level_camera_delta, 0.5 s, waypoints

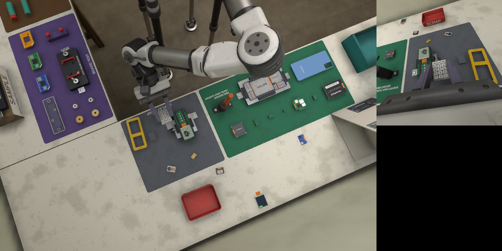R -71 819 149, 32 61 -73, -92 2 -40, 37. Base. Camera 1731, 1 99 14, 100 -1 0

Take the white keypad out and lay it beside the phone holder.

R459535503500500500498 B500500500
